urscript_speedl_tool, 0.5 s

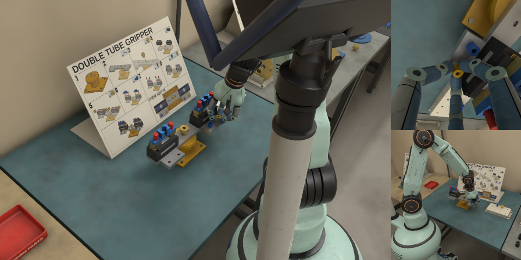R 140 795 903, -15 98 9, -77 -18 61, 12, tips 0 -12 147, 13 7 147, -13 7 147. Base. Camera 889, 6 69 72, 100 -8 0

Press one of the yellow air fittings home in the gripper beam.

speedl(in_tool([0.002, 0.005, -0.016, 0.00, 0.00, 0.00]), a=5)
rq_move(219)
set_thumb([0.000, -0.009, 0.001])
set_index([0.005, 0.003, 0.001])
set_middle([-0.005, 0.003, 0.000])
set_base([0.000, 0.000, 0.000])
